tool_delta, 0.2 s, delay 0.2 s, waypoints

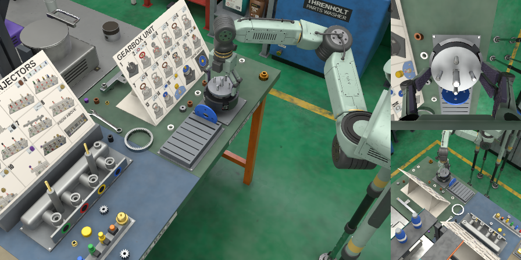R 83 1032 1080, 0 100 0, 85 0 -53, 102. Base. Camera 1143, -1 77 64, 100 1 0

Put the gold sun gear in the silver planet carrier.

R500500497500500500507 B499500500
